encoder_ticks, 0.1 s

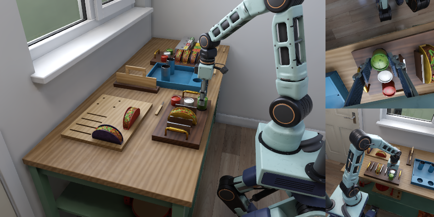R joints 32 14 -6 119 2 47 -38, 349 -237 83, 0 0 -100, 1 100 0, 47. Torso joints 220. Base. Camera 256 840 707, 22 -81 -54, -96 -27 2
2407,2205,1983,3405,2070,2584,1619,47,220,0,0,2048

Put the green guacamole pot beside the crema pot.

2406,2209,1984,3404,2071,2581,1620,43,221,0,0,2048
